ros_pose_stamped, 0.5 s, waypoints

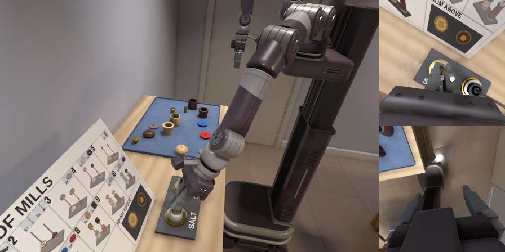R 265 -211 1064, 0 0 -100, 0 -100 0, 94. L 411 667 915, 47 17 -87, 34 -94 0, 13. Base. Camera 347 1103 1431, 9 -85 -52, -98 -16 8
right_pose: {position: {x: 0.2654, y: -0.2111, z: 1.0640}, orientation: {x: -1.000, y: -0.001, z: 0.001, w: 0.002}}
right_gripper: {position: 0.0940}
left_pose: {position: {x: 0.4110, y: 0.6674, z: 0.9151}, orientation: {x: -0.951, y: -0.169, z: -0.254, w: 0.043}}
left_gripper: {position: 0.0127}
base: {forward: 0.0000, left: 0.0000, turn_left: 0.000}

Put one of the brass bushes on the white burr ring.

right_pose: {position: {x: 0.2659, y: -0.2115, z: 1.0639}, orientation: {x: -1.000, y: 0.000, z: 0.001, w: -0.001}}
left_pose: {position: {x: 0.4110, y: 0.6674, z: 0.9131}, orientation: {x: -0.951, y: -0.170, z: -0.254, w: 0.043}}
left_gripper: {position: 0.0277}
base: {forward: -0.0005, left: 0.0005, turn_left: 0.000}
